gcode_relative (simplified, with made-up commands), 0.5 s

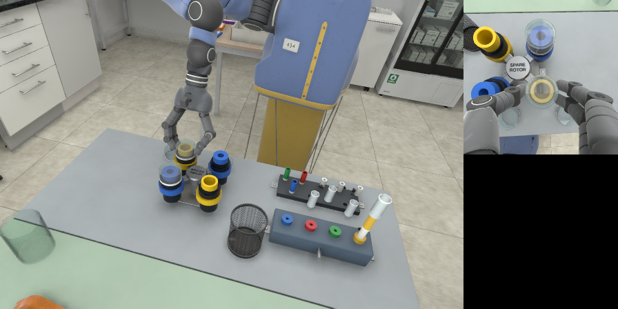R 749 -193 1019, 35 2 -94, 6 -100 0, 50, tips 0 -36 176, 15 37 178, -15 36 178. Base. Camera 1322 143 1549, -73 -25 -64, -39 92 9

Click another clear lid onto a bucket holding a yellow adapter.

G91 G1 X0.0 Y0.6 Z-8.3 A0.0 B0.0 C0.0 S35.4
